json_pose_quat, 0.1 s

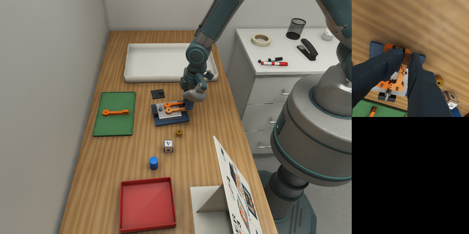R 514 119 57, 6 5 -100, -61 80 0, 14. Base. Camera 282 788 736, 27 -63 -73, -91 -42 3
{"arm": {"position": [0.514, 0.119, 0.057], "rotation": [0.036, -0.319, 0.947, 0.015], "gripper": 0.014}, "base": [0.000, 0.000, 0.000]}

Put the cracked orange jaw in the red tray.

{"arm": {"position": [0.514, 0.119, 0.044], "rotation": [0.037, -0.319, 0.947, 0.015]}}
